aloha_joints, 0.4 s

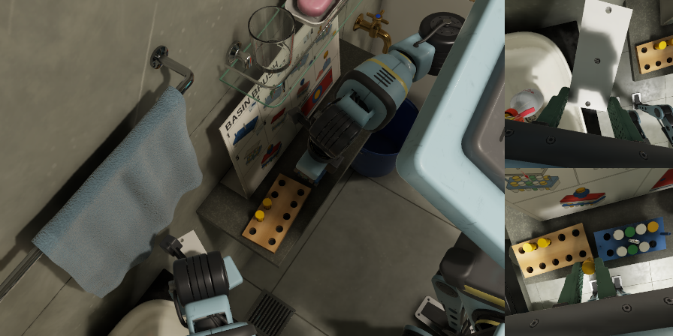R joints 111 11 -82 95 70 -95 82, 507 16 96, 21 1 -98, 0 -100 -1, 19. L joints 122 66 -82 107 92 -91 16, 506 355 173, 15 -7 -99, -42 -91 0, 57. Torso joints 378. Base. Camera 276 448 1101, 30 -33 -90, -82 -58 -6
[2.137, 1.160, -1.433, 1.871, 1.604, -1.593, 0.277, 0.52, 1.935, 0.190, -1.433, 1.667, 1.225, -1.657, 1.435, 0.17, 0.378, 0.000, 0.000, 0.000]

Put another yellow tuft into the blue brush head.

[2.138, 1.161, -1.432, 1.872, 1.604, -1.594, 0.278, 0.43, 1.917, 0.466, -1.387, 1.881, 1.254, -1.672, 1.375, 0.13, 0.378, 0.000, 0.000, 0.000]
